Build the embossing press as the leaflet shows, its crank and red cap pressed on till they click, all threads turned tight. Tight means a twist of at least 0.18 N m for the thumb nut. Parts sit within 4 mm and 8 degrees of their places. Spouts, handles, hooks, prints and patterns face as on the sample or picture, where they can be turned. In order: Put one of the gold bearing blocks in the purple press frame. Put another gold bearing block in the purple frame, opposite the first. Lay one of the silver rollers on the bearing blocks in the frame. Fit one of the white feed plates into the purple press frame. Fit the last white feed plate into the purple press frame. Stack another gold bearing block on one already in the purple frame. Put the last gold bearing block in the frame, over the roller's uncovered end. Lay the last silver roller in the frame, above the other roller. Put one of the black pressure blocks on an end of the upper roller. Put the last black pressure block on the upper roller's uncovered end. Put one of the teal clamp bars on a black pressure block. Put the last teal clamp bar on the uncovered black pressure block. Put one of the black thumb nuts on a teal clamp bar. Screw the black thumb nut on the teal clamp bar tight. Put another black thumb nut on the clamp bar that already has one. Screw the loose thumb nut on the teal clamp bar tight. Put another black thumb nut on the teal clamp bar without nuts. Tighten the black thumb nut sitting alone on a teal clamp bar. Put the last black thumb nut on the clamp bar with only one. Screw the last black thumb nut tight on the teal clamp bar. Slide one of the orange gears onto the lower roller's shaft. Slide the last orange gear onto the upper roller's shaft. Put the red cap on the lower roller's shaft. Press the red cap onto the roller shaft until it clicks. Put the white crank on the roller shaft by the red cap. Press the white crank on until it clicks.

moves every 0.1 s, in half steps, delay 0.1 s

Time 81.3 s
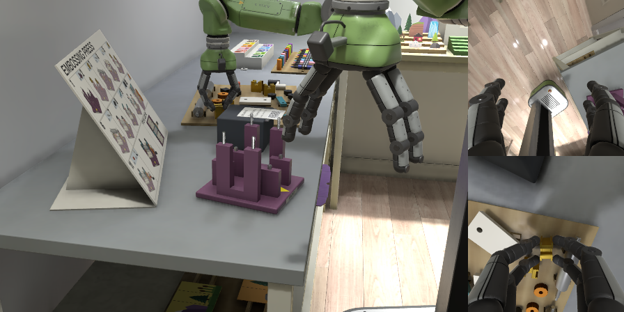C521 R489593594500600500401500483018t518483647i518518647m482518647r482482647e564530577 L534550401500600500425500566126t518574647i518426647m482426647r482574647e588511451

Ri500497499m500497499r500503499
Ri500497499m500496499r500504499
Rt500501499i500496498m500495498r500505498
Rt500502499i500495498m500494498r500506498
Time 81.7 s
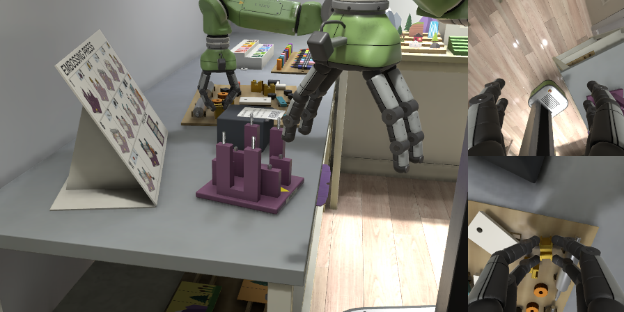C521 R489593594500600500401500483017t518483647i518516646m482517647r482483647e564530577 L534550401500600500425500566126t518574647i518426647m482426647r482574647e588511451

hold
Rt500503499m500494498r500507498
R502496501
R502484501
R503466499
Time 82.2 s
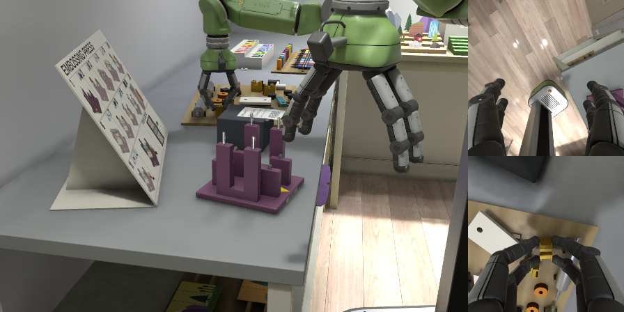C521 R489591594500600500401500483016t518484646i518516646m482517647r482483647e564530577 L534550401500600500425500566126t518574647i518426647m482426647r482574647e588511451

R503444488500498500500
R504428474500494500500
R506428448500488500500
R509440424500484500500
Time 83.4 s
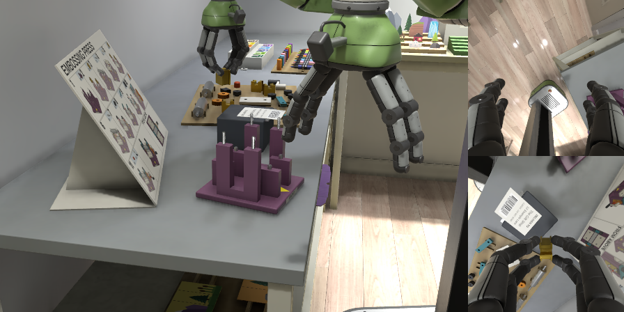C521 R495557543500600500415500447016t518484646i518516646m482517647r482483647e566521561 L534550401500600500425500566126t518574647i518426647m482426647r482574647e588511451

R511478397500478500500
R512488395500478500500
R513494393498476499500
R513498393498476499500
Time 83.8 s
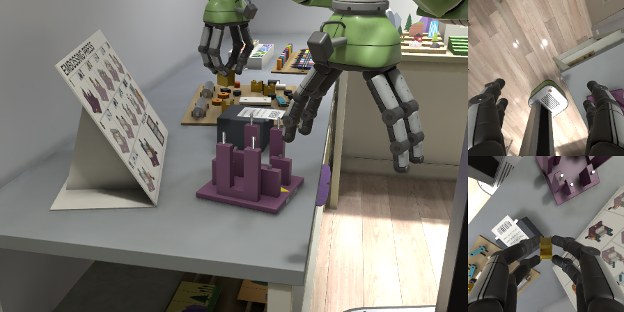C521 R497555522500600501424501435016t518484646i518516646m482517647r482483647e563518551 L534550401500600500425500566126t518574647i518426647m482426647r482574647e588511451

R513498393498476499500
R514500396497476501500
R514502396497476501500
R512502395497478501500
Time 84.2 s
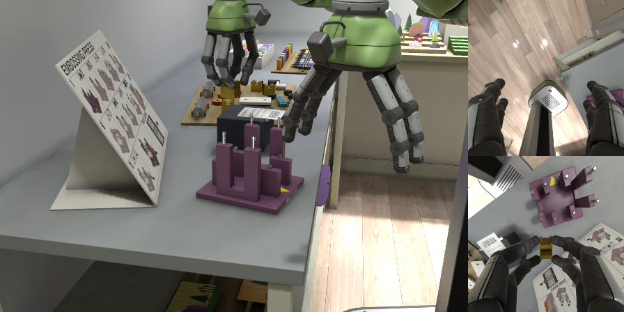C521 R499555499501600501437501422016t518484646i518516646m482517647r482483647e560516540 L534550401500600500425500566126t518574647i518426647m482426647r482574647e588511451

R512504395497478501500
R512506395497476501500
R510512406497478501500
R510518422497482501500
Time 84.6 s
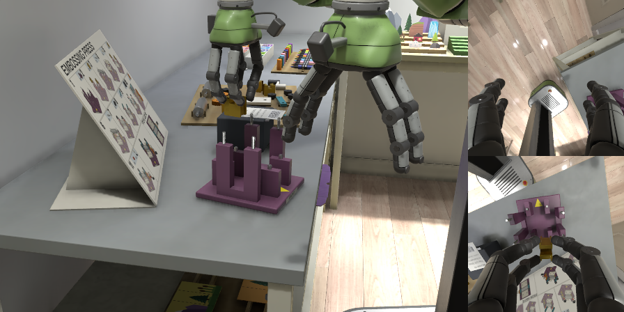C521 R502557476501600501452502412016t518484646i518516646m482517647r482483647e556511526 L534550401500600500425500566126t518574647i518426647m482426647r482574647e588511452

R507530450497490501500
R505538477497496501500
R502534497499498502500
R500522504
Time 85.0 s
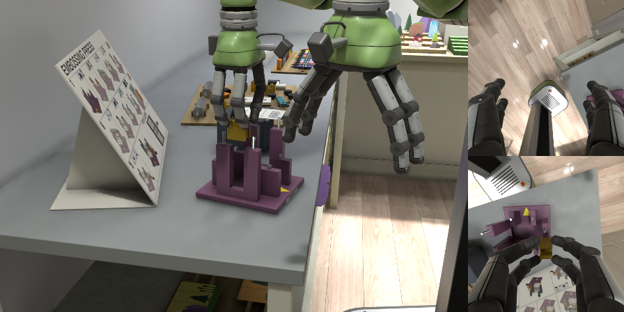C521 R503565468501600501457502410016t518484646i518516646m482517647r482483647e556510522 L534550401500600500425500566126t518574647i518426647m482426647r482574647e588511452

R500510504
Re501476505
Re503474502
Re503474502
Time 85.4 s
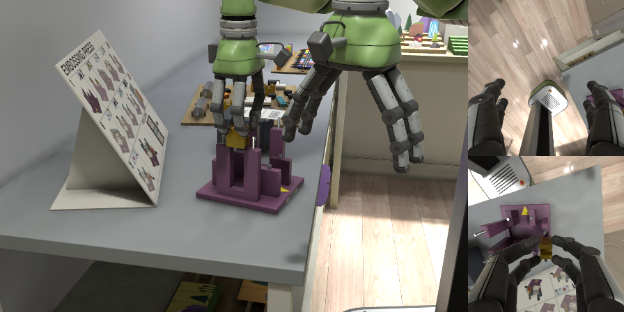C521 R502567468501600501457501410016t518484646i518516646m482517647r482483647e556511523 L534550401500600500425500566126t518574647i518426647m482426647r482574647e588511452

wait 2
R502496504
R501496505
R502496504
hold
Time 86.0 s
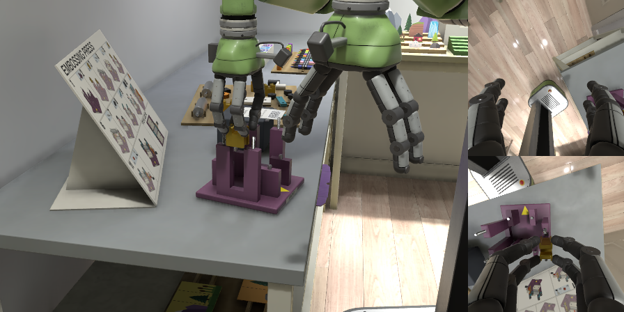C521 R502566468501600501456501410016t518484646i518516646m482517647r482483647e556511523 L534550401500600500425500566126t518574647i518426647m482426647r482574647e588511452

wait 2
R502498504498498499500
R504498505
R504498505497498501500
R503500502
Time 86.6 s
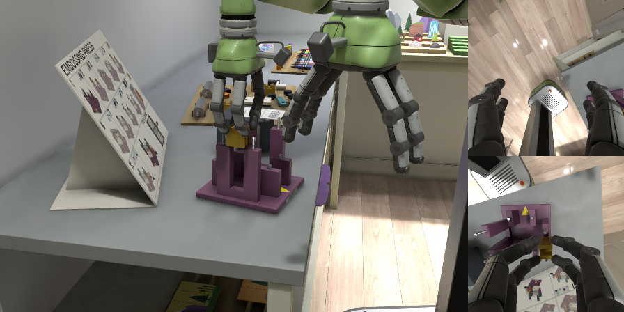C521 R503566469501600500457500410016t518484646i518516646m482517647r482483647e557512523 L534550401500600500425500566126t518574647i518426647m482426647r482574647e588511452

R503506502
R503512502
R502528504
R501540503
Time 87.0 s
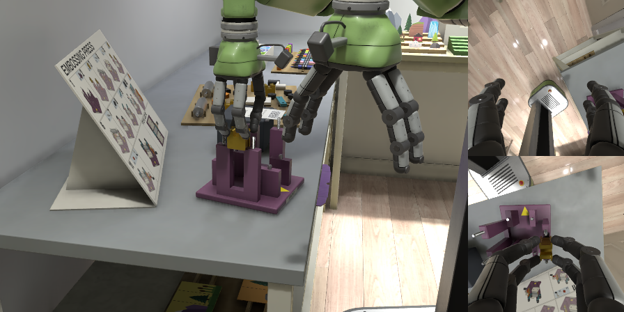C521 R503569469501600499458500409016t518484646i518516646m482517647r482483647e557513524 L534550401500600500425500566126t518574647i518426647m482426647r482574647e588511452

R502550504
R503552502498500499500
R503552502
R501546503
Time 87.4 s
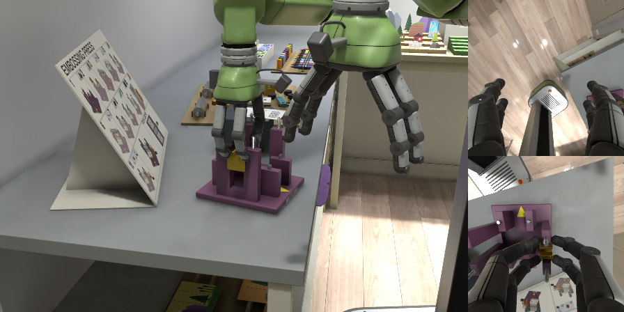C521 R503580469502600499458500409016t518484646i518516646m482517647r482483647e557514524 L534550401500600500425500566126t518574647i518426647m482426647r482574647e588511452

R501532503
R503516502
R503504502
hold
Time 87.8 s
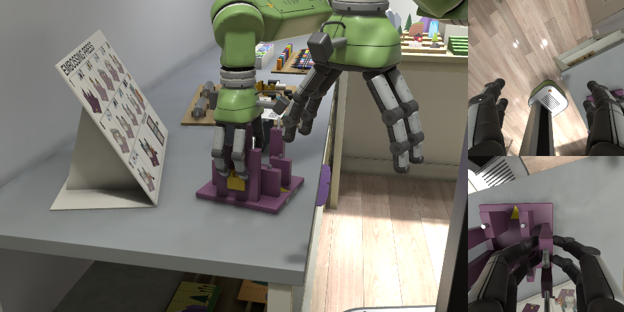C521 R503587469502600499458500409016t519484646i518516646m482517647r482483647e556514523 L534550401500600500425500566126t518574647i518426647m482426647r482574647e588511452

hold
R501498503t500500501i500500501m500499500r500501500
Rt500500501i500500501m500499500r500501500
Rt500499500i500500499m500501500r500499500
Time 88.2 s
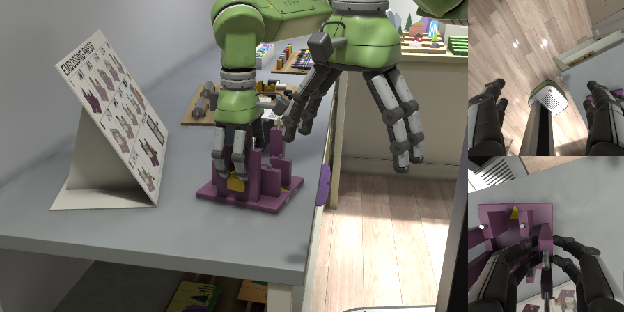C521 R503587469502600499458500409017t519484647i518517647m482517647r482483647e556514523 L534550401500600500425500566126t518574647i518426647m482426647r482574647e588511452

Rt500499499i500501499
Rt500498499i500502499m500502499r500498499
Rt500497500i500503500m500503500r500497500
R503498502t500496500i500504500m500504500r500496500
Ri500503500
Rt500497500
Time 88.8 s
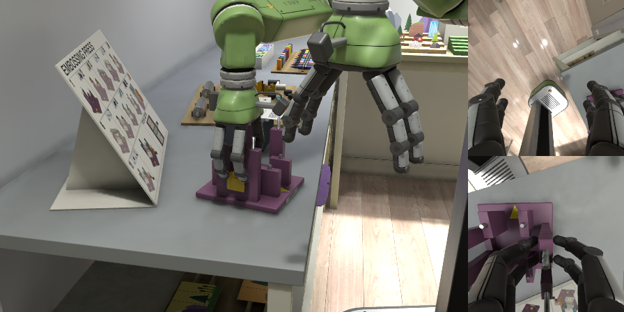C521 R503587469502600499458500409024t518481646i518520646m482521647r482479647e556514523 L534550401500600500425500566126t518574647i518426647m482426647r482574647e588511452

hold
Rt500497501
hold
Rt500496501
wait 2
R502484504t501493501i500502500m500502500r500498500
R504466505t501493501
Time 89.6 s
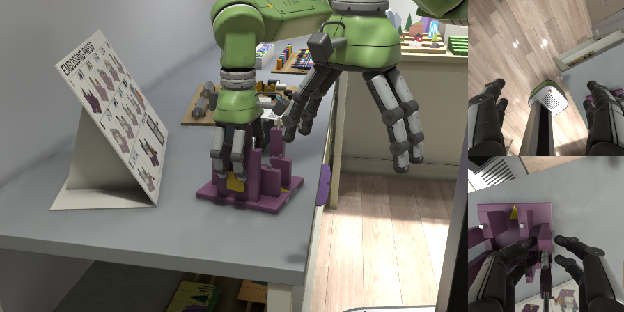C521 R502586469502600499458500409028t518478646i518522646m482523647r482477647e556514524 L534550401500600500425500566126t518574647i518426647m482426647r482574647e588511452

R503440502
R502420504t500501500
R500412512
R501422526502498501500
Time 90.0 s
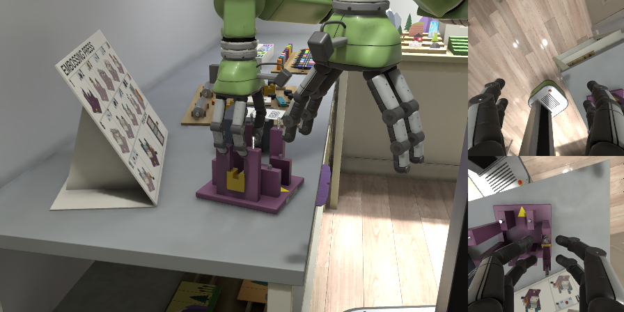C521 R503571470501600498458499409033t519474647i518523646m482524647r482476647e557514525 L535550401500600500425500566126t518574647i518426647m482426647r482574647e588511452

R499442553502496501500
R499464579501494498500t500501500
R498480597501492498500
R497488606503490499500
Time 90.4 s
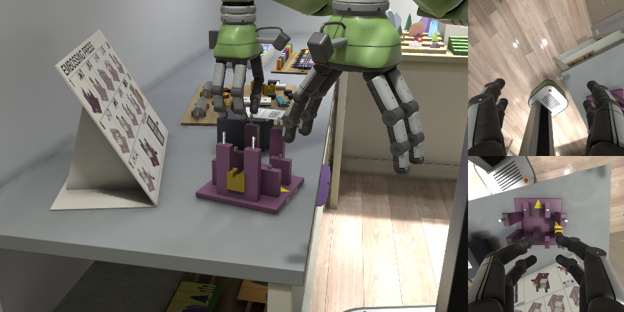C521 R502561487501600499463499407032t519476647i518523646m482524647r482476647e559518533 L534550401500600500425500566126t518574647i518426647m482426647r482574647e588511452

R497492610503490499500
R495494609503490499500
R496496607503492499500
R496498607502492501500
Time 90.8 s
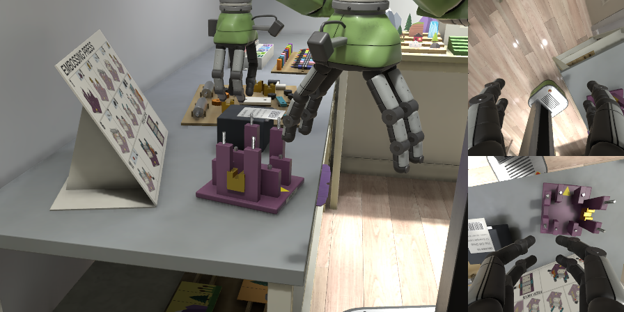C521 R501560510501600499469499405031t519476647i518523646m482524647r482476647e563521546 L534550401500600500425500566126t518574647i518426647m482426647r482574647e588511451

R497500610502490501500
R497504610501490498500
R498508608501492498500
R498514608503492499500
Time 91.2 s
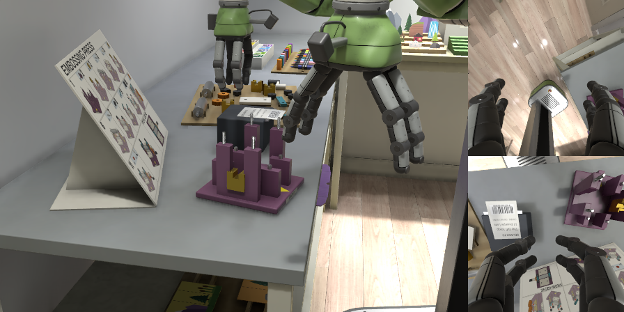C521 R500561530501600499475499403031t519476647i518523646m482524647r482476647e568523556 L534550401500600500425500566126t518574647i518426647m482426647r482574647e588511451

R496518607502490501500
R496520607502490501500
R497520606503492499500
R497520606502492501500
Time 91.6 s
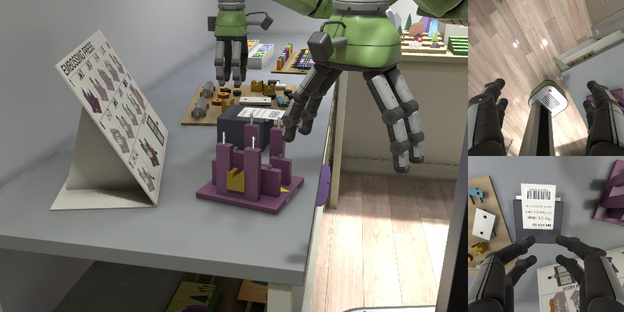C521 R498566557501600499483499402031t519476647i518523646m482524647r482476647e571525564 L534550401500600500425500566126t518574647i518426647m482426647r482574647e588511451

R498524604502492501500
R496528603502492501500
R496532603502492501500
R497536601502492501500
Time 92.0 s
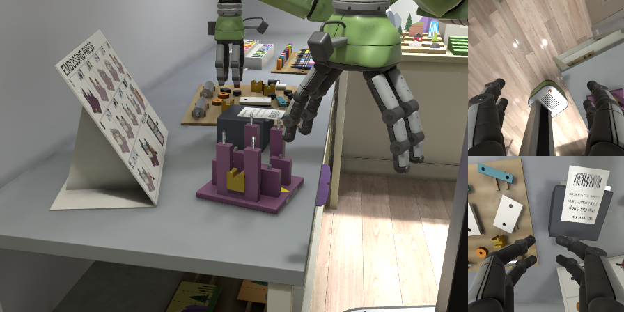C521 R497572576500600499488499401031t519476647i518523646m482524647r482476647e572527571 L534550401500600500425500566126t518574647i518426647m482426647r482574647e588511451

R498536599502492501500
R498538597502492501500
R497536594502492501500
R498532588502492501500
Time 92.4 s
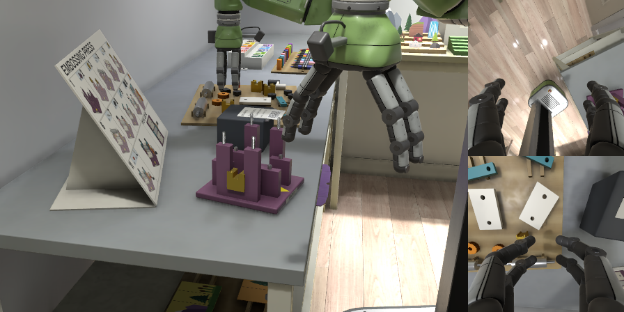C521 R496580598501600499494499400031t519476647i518523646m482524647r482476647e569528577 L534550401500600500425500566126t518574647i518426647m482426647r482574647e588511451

R498522564
R501514538502498501500
R501506517502498501500
hold
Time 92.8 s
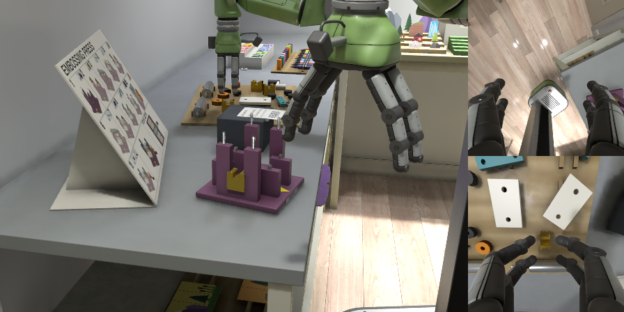C521 R496584608500600500497500400031t519476647i518523646m482524647r482476647e568528581 L534550401500600500425500566126t518574647i518426647m482426647r482574647e588511451

hold
hold
hold
hold
R501500498
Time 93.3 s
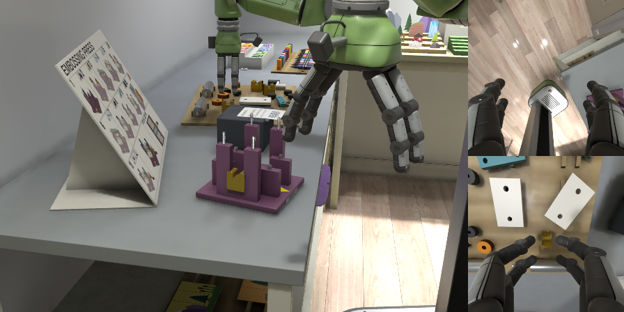C521 R496584607500600500497500400031t519476647i518523646m482524647r482476647e568528581 L534550401500600500425500566126t518574647i518426647m482426647r482574647e588511451

R502500497
hold
hold
hold
R502504501
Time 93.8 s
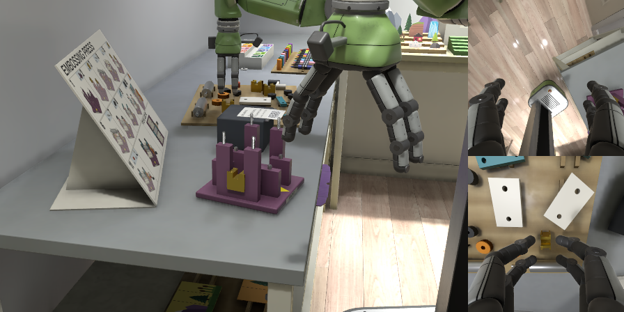C521 R496584607500600500497500400031t519476647i518523646m482524647r482476647e568528581 L534550401500600500425500566126t518574647i518426647m482426647r482574647e588511451

R502510501
R502520501
R502528501
R503528499
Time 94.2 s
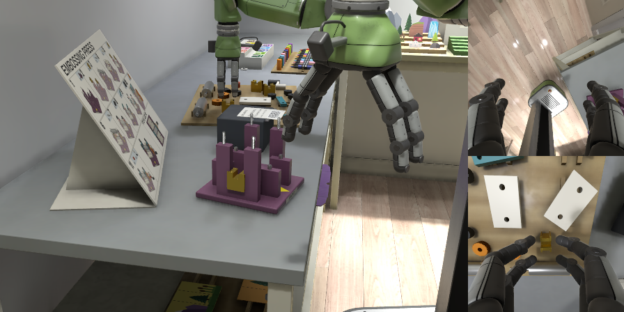C521 R495589607500600500497500400031t519476647i518523646m482524647r482476647e568529581 L534550401500600500425500566126t518574647i518426647m482426647r482574647e588511451

R503524499
R502516501
R502510501
hold
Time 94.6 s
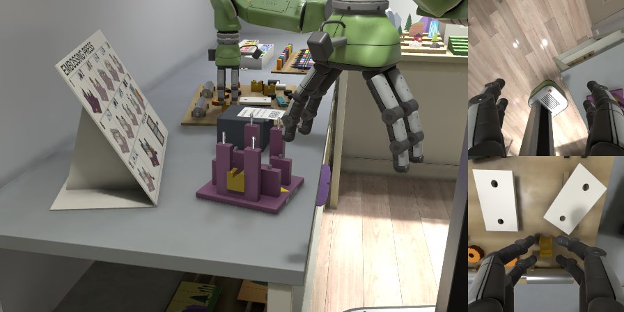C521 R496593607500600500497500400031t519476647i518523646m482524647r482476647e568530581 L534550401500600500425500566126t518574647i518426647m482426647r482574647e588511451

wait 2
Rt500508500i500496501m500495500r500505500
hold
Rm500495500r500505500
Ri500495500m500495500r500505500
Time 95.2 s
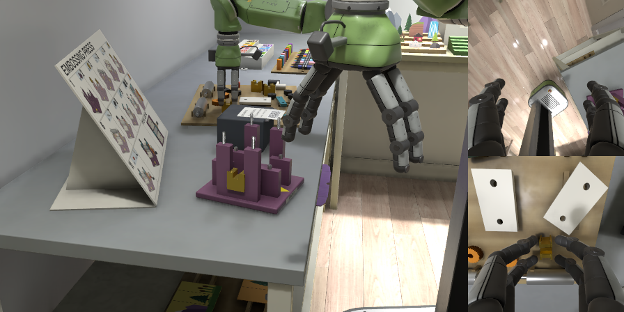C521 R496593607500600500497500400022t519483647i518521647m482520647r482480647e568530581 L534550401500600500425500566126t518574647i518426647m482426647r482574647e588511451

hold
hold
Ri500496499r500503499
Rt499501499i500495498m500496499r500504498
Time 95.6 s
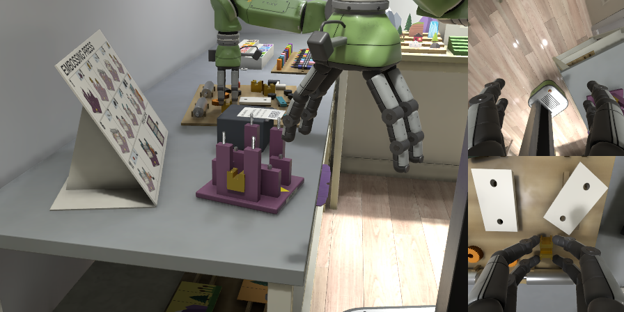C521 R496593607500600500497500400019t519483647i518518647m482518647r482482647e568530581 L534550401500600500425500566126t518574647i518426647m482426647r482574647e588511451

Rm500495498
Rt498502498i500495498r500505498
Rt499503498m500494498r500506498
Rt500504499r500507498
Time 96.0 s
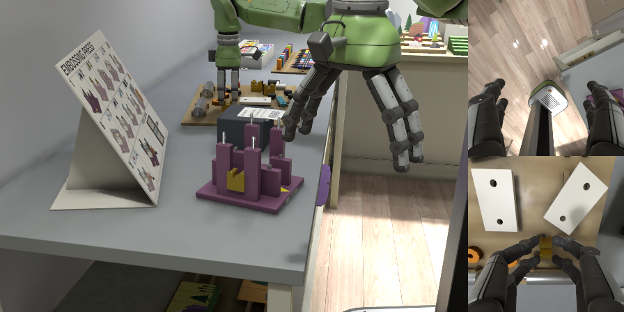C521 R496593607500600500497500400018t517483646i518516647m482517647r482483647e568530581 L534550401500600500425500566126t518574647i518426647m482426647r482574647e588511451

R501496498
R501484498
R503466499
R504444489500502500500
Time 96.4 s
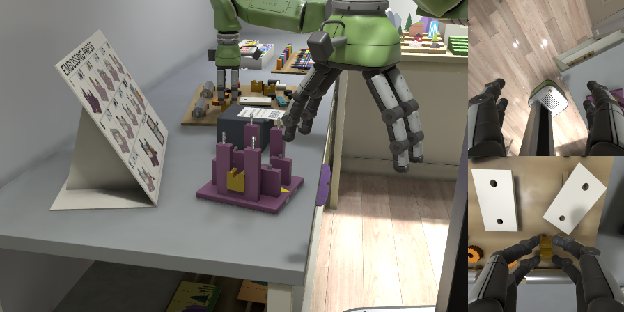C521 R495589607500600500497500400017t518484646i518516647m482517647r482483647e568529580 L534550401500600500425500566126t518574647i518426647m482426647r482574647e588511451

R507432474
R509430450500506500500
R516438428498508499500
R518446413499510497500
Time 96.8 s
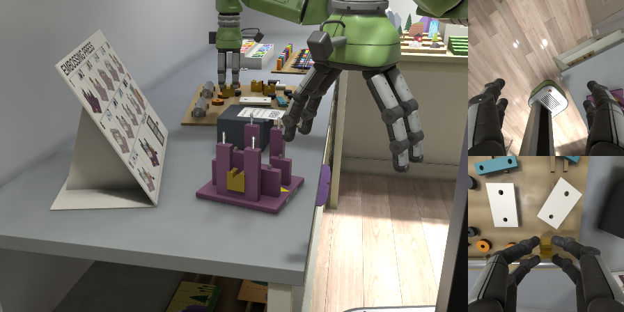C521 R497577599499600500494500400017t518484646i518516647m482517647r482483647e571528577 L534550401500600500425500566126t518574647i518426647m482426647r482574647e588511451

R517450405499510497500
R517454403498510499500
R518456401498510499500
R520460400498510499500
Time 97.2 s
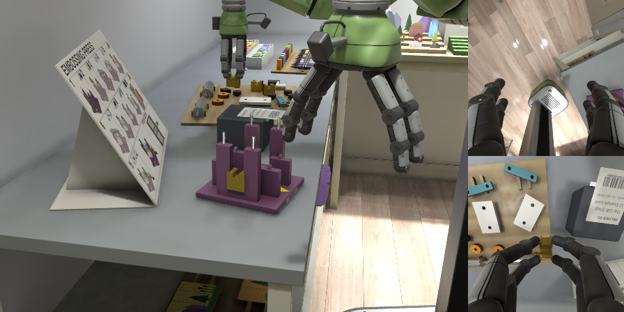C521 R500566579500600500487500401017t518484646i518517647m482517647r482483647e574526570 L534550401500600500425500566126t518574647i518426647m482426647r482574647e588511451

R520464397498512499500
R521470396498512499500
R521476396498510499500
R520478397498510499500
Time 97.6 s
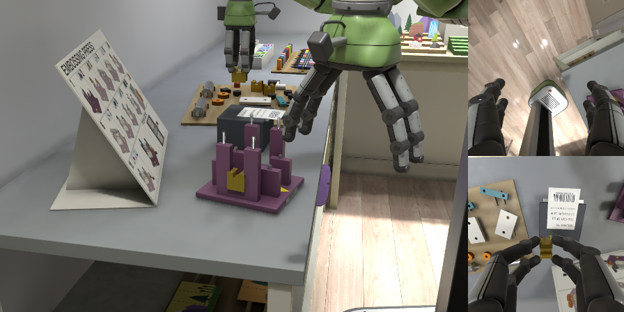C521 R505559556500600501478501402017t518484646i518517647m482517647r482483647e576523564 L534550401500600500425500566126t518574647i518426647m482426647r482574647e588511451

R518478396498512499500
R520482397498512499500
R521486396498510499500
R520494397497510501500
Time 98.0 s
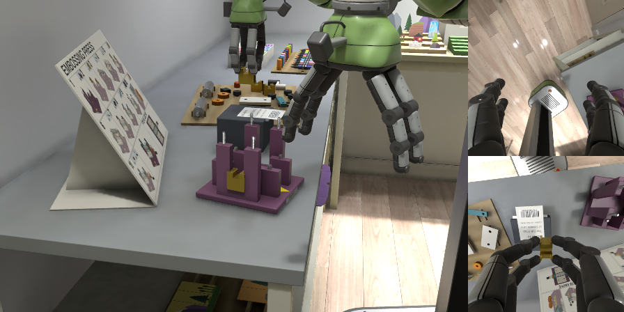C521 R509555531501600501469501405017t518484646i518517647m482517647r482483647e575520558 L534550401500600500425500566126t518574647i518426647m482426647r482574647e588511451

R520500397497512501500
R520504397498512499500
R520508400498510499500
R519514411497510501500
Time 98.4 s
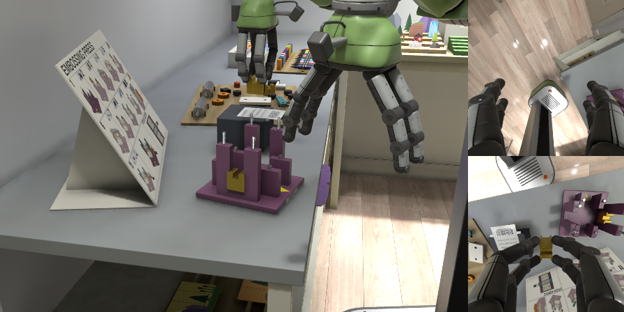C521 R513556510501600501462501407017t518484646i518517647m482517647r482483647e572521548 L534550401500600500425500566126t518574647i518426647m482426647r482574647e588511451

R515520425497508501500
R509530454
R505536480497502501500
R503532495
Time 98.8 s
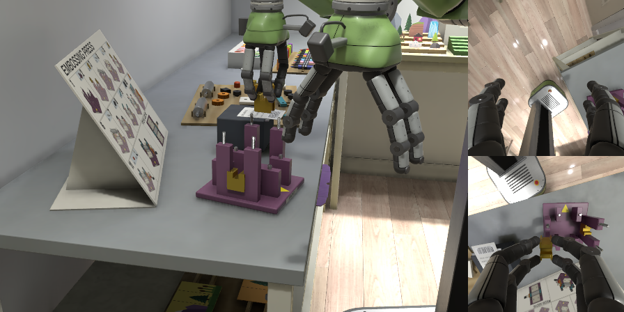C521 R515563496501600500458501409017t518484646i518517647m482517647r482483647e571526543 L534550401500600500425500566126t518574647i518426647m482426647r482574647e588511451

R503522502
R502510504
Re506462506
hold
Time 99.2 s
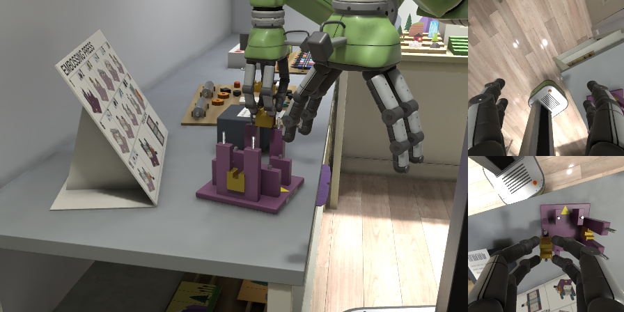C521 R515566496501600500458500409017t518484646i518517647m482517647r482483647e571528543 L534550401500600500425500566126t518574647i518426647m482426647r482574647e588511451

hold
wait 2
R501498505
hold
hold
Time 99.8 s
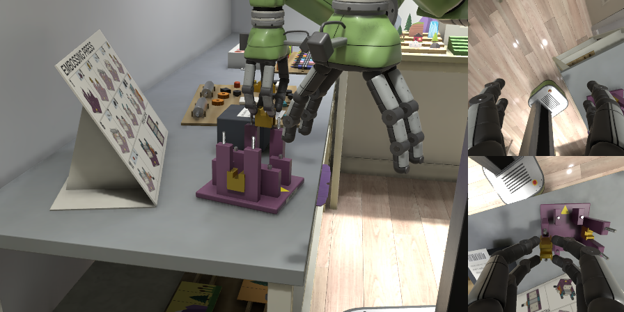C521 R515566496501600499458500409017t518484646i518517647m482517647r482483647e571528543 L534550401500600500425500566126t518574647i518426647m482426647r482574647e588511451

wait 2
R503498502499500497500
R503500502
R501502503
R501508503
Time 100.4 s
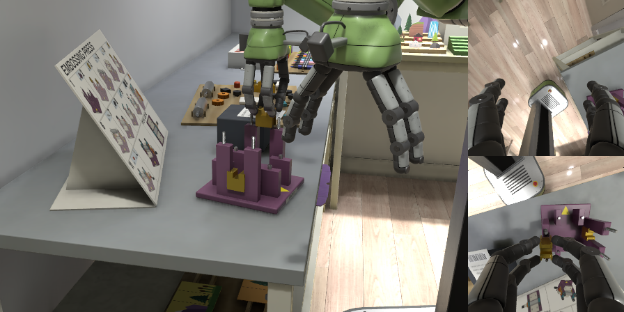C521 R515567496502600499457500409017t518484646i518517647m482517647r482483647e571528543 L534550401500600500425500566126t518574647i518426647m482426647r482574647e588511451

R502514501
R502528501
R503542502
R503550502
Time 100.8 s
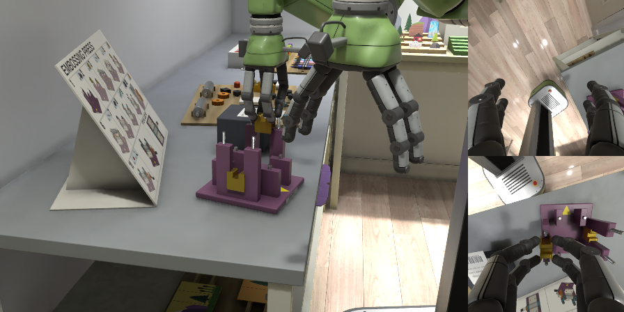C521 R515573496502600499458500409017t518484646i518517647m482517647r482483647e572530544 L534550401500600500425500566126t518574647i518426647m482426647r482574647e588511451

R503552502
R502550501
R503546502
R502532504
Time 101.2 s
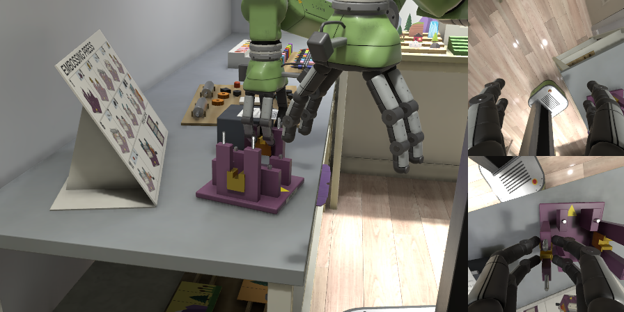C521 R515585496502600500457501409017t518484646i518517647m482517647r482483647e573533545 L534550401500600500425500566126t518574647i518426647m482426647r482574647e588511451

R503516502
hold
R502500501
hold
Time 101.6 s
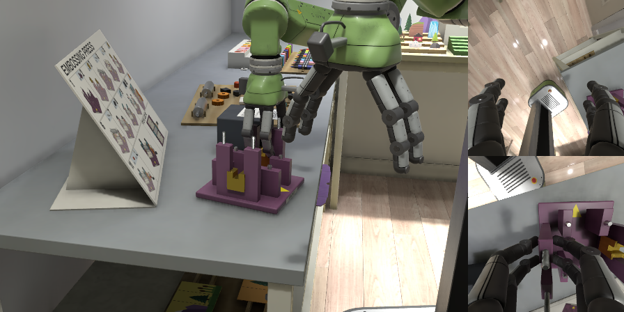C521 R515587496502600499458500409017t518484646i518516647m482517647r482483647e574533545 L534550401500600500425500566126t518574647i518426647m482426647r482574647e588511451

hold
Rt501500500i500499500m500499500r500501500
Rt501500500i500499500m500499500r500501500
Rt500499500i500501500m500501500r500499500
Rt499499500i500501500m500501500
Rt499498500i500502500m500502500r500498500
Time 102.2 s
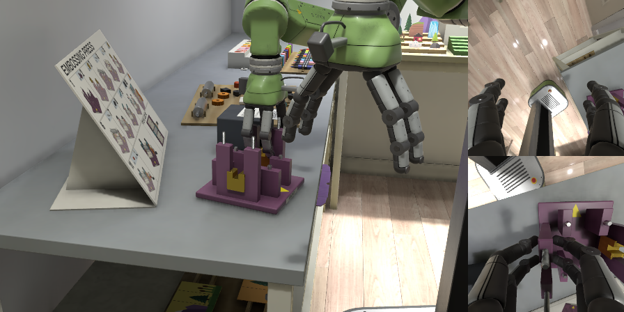C521 R515587496502600499458500409019t518482647i518517647m482518647r482482647e574533545 L534550401500600500425500566126t518574647i518426647m482426647r482574647e588511451

Rt500497500i500503500m500503500r500498500
Rt500497500i500505500m500504500r500496500
Ri500505500
Ri500505500
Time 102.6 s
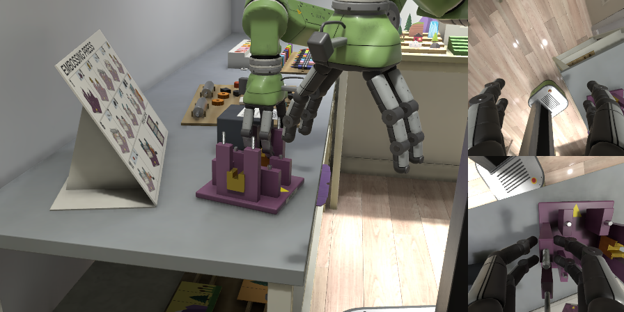C521 R515587496502600499458500409025t518479647i518520646m482522647r482478647e574533545 L534550401500600500425500566126t518574647i518426647m482426647r482574647e588511451

hold
Ri500504500
hold
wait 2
R503484502t500497500i500504501m500502500r500498500
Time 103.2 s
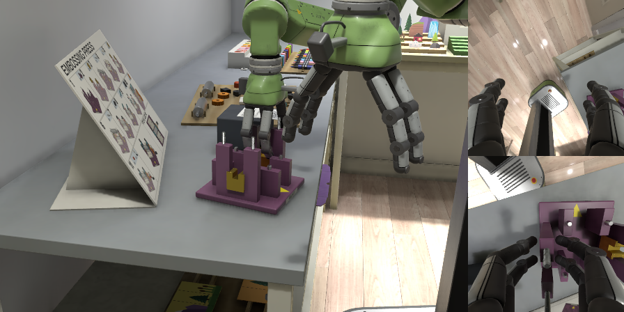C521 R515587496502600499458500409028t518479647i518523646m482522647r482478647e574533545 L534550401500600500425500566126t518574647i518426647m482426647r482574647e588511451

R502466504t500491500i500510501m500508500r500492500
R501442503
R501422503500498500500i500504500
R500416507500496500500
